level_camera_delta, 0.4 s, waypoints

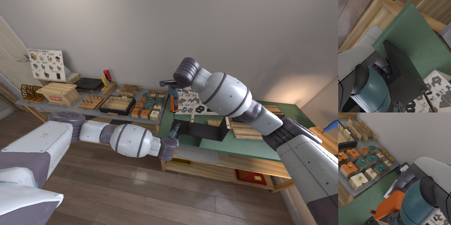R 28 420 529, 1 100 0, -18 0 98, 35, tips 15 29 152, 30 83 154, 6 86 155. L 64 628 472, 43 0 90, 0 -100 0, 50, tips 21 -23 153, 30 -93 155, 5 -93 155. Base. Camera 754, 0 71 71, 100 0 0

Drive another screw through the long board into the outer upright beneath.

R501511500499501500485t510540487i499475491m501483494 L500502501500500500500t500500500i500500500m500500500 B500500500
